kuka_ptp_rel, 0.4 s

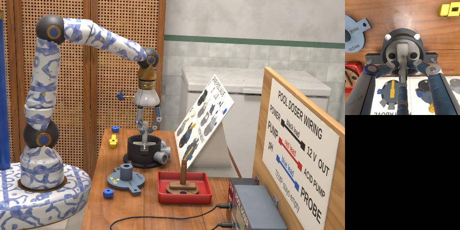R joints -2 1 -2 112 0 67 -42, 413 0 961, 0 0 -100, 75 66 0, 19, tips 0 -16 147, 15 10 147, -15 10 147. Torso joints 407. Camera -85 -1486 1507, 36 89 -30, 93 -36 6

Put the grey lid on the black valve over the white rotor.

GRIP(30.0)
SET_thumb({thumb_x 0.0, thumb_y -3.0, thumb_z -0.5})
SET_index({index_x 2.0, index_y 0.0, index_z -0.6})
SET_middle({middle_x -2.3, middle_y 1.3, middle_z -0.5})
